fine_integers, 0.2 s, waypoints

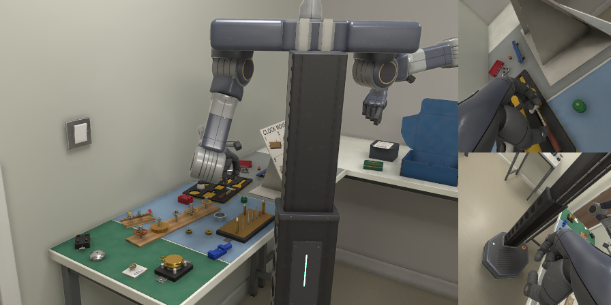R 346 -326 301, 0 0 -100, -88 47 0, 8, tips 17 31 107, 18 63 108, 6 43 74, -10 41 66, -22 39 60. L 335 216 81, 0 1 -100, -84 55 1, 37, tips 15 -21 124, 24 -73 125, 7 -73 125, -10 -40 66, -21 -39 60. Base. Camera -1199 204 666, 95 1 -30, 2 -100 2
34634,-32617,30071,-16188,26913,-26,755,1725,3082,10655,1759,6336,10828,638,4339,7383,-991,4060,6576,-2154,3930,5957,33532,21551,8084,-14938,27602,135,3681,1507,-2101,12432,2375,-7259,12543,669,-7303,12541,-995,-4028,6598,-2128,-3856,5973,0,0,0

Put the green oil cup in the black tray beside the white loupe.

34619,-32706,30053,-16182,26907,-22,768,1728,3066,10661,1720,6321,10822,634,4349,7396,-992,4059,6583,-2131,3933,5966,31001,17630,6994,-14946,27631,19,3634,1514,-2111,12451,2377,-7226,12544,671,-7296,12544,-953,-4023,6595,-2063,-3866,5895,-1,-8,-3
